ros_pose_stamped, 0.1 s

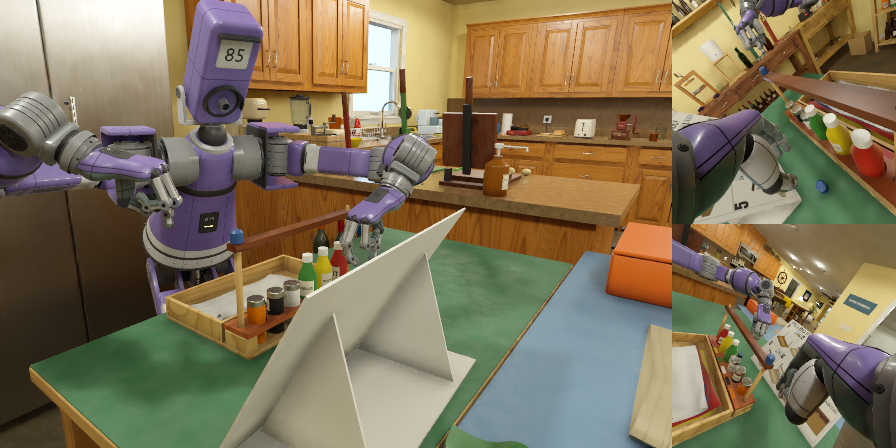R 518 -218 247, 9 33 -94, 50 80 32, 0, tips 21 44 80, 17 48 125, 6 44 75, -10 41 66. L 569 129 141, 1 -7 -100, -8 99 -7, 34, tips 15 -22 125, 24 -71 125, 6 -72 125, -10 -40 66. Base. Camera 1218 -373 424, -80 54 -26, 56 83 1
right_pose: {position: {x: 0.5176, y: -0.2178, z: 0.2474}, orientation: {x: -0.264, y: -0.949, z: -0.171, w: 0.002}}
right_gripper: {position: 0.0000}
right_thumb: {thumb_x: 0.0214, thumb_y: 0.0442, thumb_z: 0.0803}
right_index: {index_x: 0.0172, index_y: 0.0479, index_z: 0.1245}
right_middle: {middle_x: 0.0063, middle_y: 0.0436, middle_z: 0.0745}
right_ring: {ring_x: -0.0099, ring_y: 0.0406, ring_z: 0.0658}
left_pose: {position: {x: 0.5693, y: 0.1291, z: 0.1406}, orientation: {x: -0.041, y: 0.999, z: -0.035, w: 0.004}}
left_gripper: {position: 0.0341}
left_thumb: {thumb_x: 0.0148, thumb_y: -0.0221, thumb_z: 0.1246}
left_index: {index_x: 0.0236, index_y: -0.0709, index_z: 0.1254}
left_middle: {middle_x: 0.0064, middle_y: -0.0715, middle_z: 0.1251}
left_ring: {ring_x: -0.0100, ring_y: -0.0401, ring_z: 0.0658}
base: {forward: 0.0000, left: 0.0000, turn_left: 0.000}

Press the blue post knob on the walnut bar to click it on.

right_pose: {position: {x: 0.5276, y: -0.1828, z: 0.2482}, orientation: {x: -0.274, y: -0.946, z: -0.172, w: -0.002}}
right_thumb: {thumb_x: 0.0213, thumb_y: 0.0441, thumb_z: 0.0803}
right_index: {index_x: 0.0167, index_y: 0.0482, index_z: 0.1248}
right_middle: {middle_x: 0.0066, middle_y: 0.0435, middle_z: 0.0744}
right_ring: {ring_x: -0.0099, ring_y: 0.0407, ring_z: 0.0658}
left_pose: {position: {x: 0.5641, y: 0.1323, z: 0.1098}, orientation: {x: -0.025, y: 0.999, z: -0.036, w: 0.003}}
left_gripper: {position: 0.0339}
left_thumb: {thumb_x: 0.0150, thumb_y: -0.0221, thumb_z: 0.1246}
left_middle: {middle_x: 0.0065, middle_y: -0.0719, middle_z: 0.1254}
left_ring: {ring_x: -0.0098, ring_y: -0.0402, ring_z: 0.0655}
base: {forward: -0.0001, left: -0.0002, turn_left: 0.000}
